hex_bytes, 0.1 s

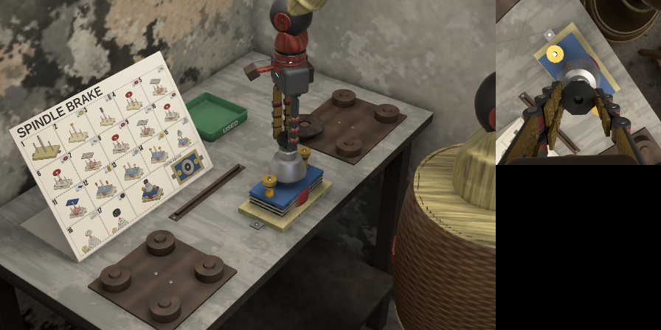R 78 897 1353, 0 100 0, 31 0 -95, 43. Base. Camera 1072, 0 58 81, 100 1 0

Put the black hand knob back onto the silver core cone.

7FF8078048008009EE8DE800800800
